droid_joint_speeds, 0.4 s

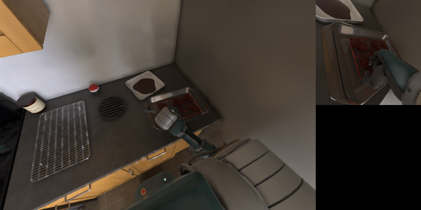R joints -7 26 -17 129 -14 -102 69, 386 -229 942, 0 0 -100, 65 -76 1, 10, tips 18 29 106, 18 65 108, 7 44 74, -10 40 65, -21 39 59. Torso joints 841. Base. Head -25 55. Camera 117 -34 1551, 52 -24 -82, -42 -91 0

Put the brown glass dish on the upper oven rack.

[0.05, 0.00, 0.02, 0.06, 0.03, -0.09, -0.05, 0.89, 0.000, 0.000, 0.000, 0.000, 0.000, 0.000, 0.000, 0.000, 0.000, 0.000, 0.000, 0.000, 0.000, 0.000, 0.000, 0.000, 0.000, 0.000, 0.000, 0.00, 0.00]
